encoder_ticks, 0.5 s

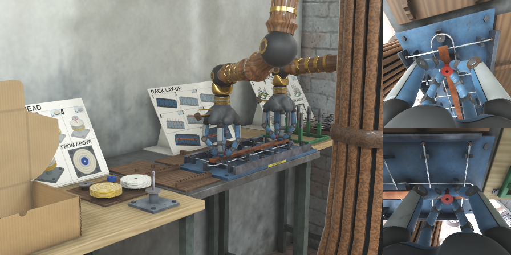R joints -15 4 -7 78 0 -82 139, 523 -69 867, 0 0 -100, -46 -89 0, 24, tips 0 -21 178, 21 0 178, 0 22 178, -22 0 178. L joints -44 -21 35 97 12 -80 -119, 404 291 867, 0 0 -100, 63 78 0, 23, tips 0 22 178, 22 -1 178, -1 -21 177, -21 1 177. Torso joints 717. Base. Camera -1326 1398 1353, 85 -48 -19, -49 -87 0
1880,2089,1970,2938,2053,1119,3627,24,0,-21,178,21,0,178,0,22,178,-22,0,178,1543,1811,2441,3151,2181,1143,690,23,0,22,178,22,-1,178,-1,-21,177,-21,1,177,717,0,0,2048

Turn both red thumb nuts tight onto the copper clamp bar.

1872,2086,1977,2943,2049,1118,3843,9,0,-4,168,-5,0,162,0,-3,162,4,1,162,1408,1768,2503,3154,2229,1160,287,9,0,3,167,-5,2,161,1,5,161,3,-2,162,718,0,0,2048
